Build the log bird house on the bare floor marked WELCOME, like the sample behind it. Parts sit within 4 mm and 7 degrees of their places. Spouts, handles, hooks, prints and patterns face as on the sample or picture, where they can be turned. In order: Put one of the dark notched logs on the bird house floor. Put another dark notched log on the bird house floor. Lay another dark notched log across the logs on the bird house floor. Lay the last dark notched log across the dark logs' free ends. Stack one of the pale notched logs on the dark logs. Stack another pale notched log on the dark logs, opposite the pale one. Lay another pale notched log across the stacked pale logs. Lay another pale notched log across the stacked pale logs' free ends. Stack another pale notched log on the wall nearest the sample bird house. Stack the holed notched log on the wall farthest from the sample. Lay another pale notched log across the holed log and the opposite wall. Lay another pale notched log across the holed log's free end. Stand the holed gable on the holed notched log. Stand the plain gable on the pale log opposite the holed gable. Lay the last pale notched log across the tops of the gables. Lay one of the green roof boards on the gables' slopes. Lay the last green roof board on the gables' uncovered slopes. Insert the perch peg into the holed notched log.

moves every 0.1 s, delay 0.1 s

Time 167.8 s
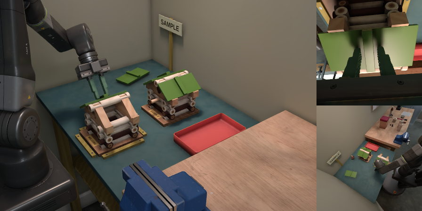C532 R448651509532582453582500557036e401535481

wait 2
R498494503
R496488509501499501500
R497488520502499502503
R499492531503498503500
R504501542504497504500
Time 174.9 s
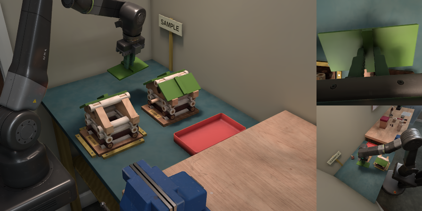C532 R468645562485597519570497571015e421544493

R501483451504503505500
R501483451504503505500
R501483451504503504500
R501483451504502504500
R501483451503502505500
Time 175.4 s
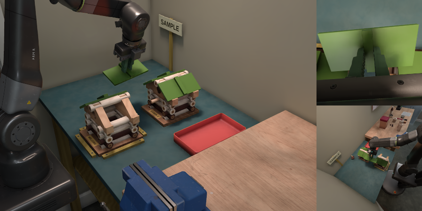C532 R468636535479593529575497566015e416535473

R502483451503503505500
R502483451504503504500
R502484451504503504500
R501485451504503505500
R501487451504503505500
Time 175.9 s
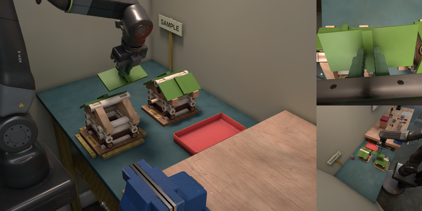C532 R468627508473589538579498562015e408531457

R501494451504503505500
R500504454504503505500
R498519465503502504500
R496532477502501503500
R495537489
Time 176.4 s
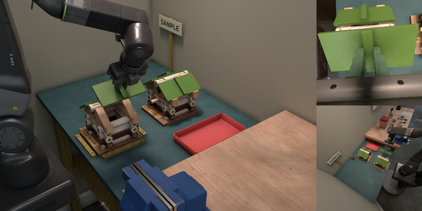C532 R467632484468582547582500557015e409531451

R496536498
R496528502500501500500
R497518502
R498508501
R499502500
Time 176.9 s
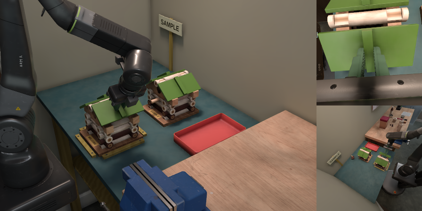C532 R466645484467582547582500557015e417532453

hold
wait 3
R499500501
R499500502
hold
hold
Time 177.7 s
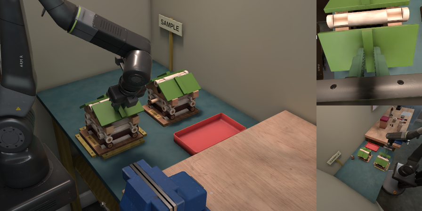C532 R466646484468582547582500557015e417532453

hold
R498504503
R496508505
R495509506
R496507505
R497506503
